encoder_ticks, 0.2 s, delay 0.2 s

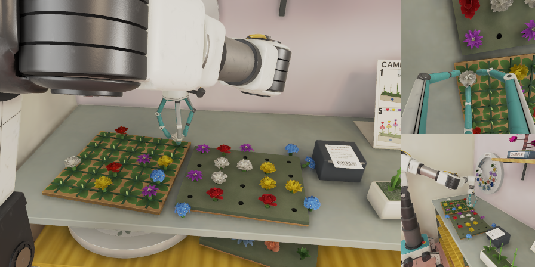R joints 66 34 -82 86 70 -82 -84, 630 -180 53, 0 0 -100, -71 70 0, 46, tips 0 -29 199, 26 15 199, -25 15 199. Torso joints 410. Base. Camera -250 -329 604, 85 7 -52, 9 -100 1
2802,2435,1114,3022,2844,1110,1090,46,0,-29,199,26,15,199,-25,15,199,410,0,0,2048

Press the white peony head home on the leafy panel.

2801,2433,1113,3019,2843,1110,1090,53,0,-33,199,28,16,199,-28,16,199,410,0,0,2048
